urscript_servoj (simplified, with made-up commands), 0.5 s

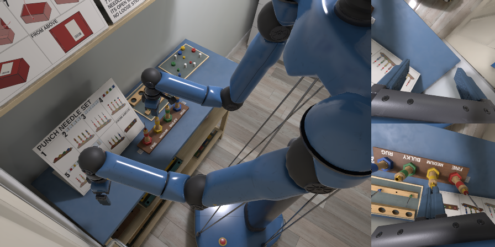R joints 6 5 103 0 -109 5, 459 -258 159, 0 0 -100, 19 98 0, 3. L joints -12 29 80 0 -108 11, 589 112 216, 0 0 -100, 0 100 0, 94. Torso joints 831. Base. Camera 342 443 1143, -2 -55 -84, -100 -1 3
right: servoj([0.1108, 0.0880, 1.8045, -0.0002, -1.8938, 0.0853])
right: rq_move(248)
left: servoj([-0.2008, 0.5007, 1.3915, -0.0001, -1.8924, 0.2005])
left: rq_move(0)
set_torso([0.831])
set_base([0.000, 0.000, 0.0000])

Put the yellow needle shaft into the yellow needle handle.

right: servoj([0.1107, 0.0869, 1.8024, -0.0003, -1.8898, 0.0851])
right: rq_move(186)
